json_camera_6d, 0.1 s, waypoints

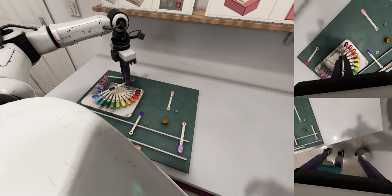R 286 137 145, 0 69 72, 73 50 -47, 128. L -97 -84 629, 1 69 73, 59 58 -56, 8. Base. Camera 501, 0 -69 -72
{"right": {"position": [0.286, 0.137, 0.145], "rotation": [0.687, -0.523, 0.504, 0.727, 0.497, -0.474], "gripper": 0.128}, "left": {"position": [-0.097, -0.084, 0.629], "rotation": [0.807, -0.432, 0.403, 0.590, 0.584, -0.558], "gripper": 0.008}, "base": [0.000, 0.000, 0.000]}

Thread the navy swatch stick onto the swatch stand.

{"right": {"position": [0.286, 0.137, 0.145], "rotation": [0.687, -0.524, 0.503, 0.727, 0.496, -0.475], "gripper": 0.128}, "left": {"position": [-0.159, -0.081, 0.626], "rotation": [0.882, -0.340, 0.328, 0.472, 0.638, -0.608], "gripper": 0.000}, "base": [0.000, 0.000, 0.000]}
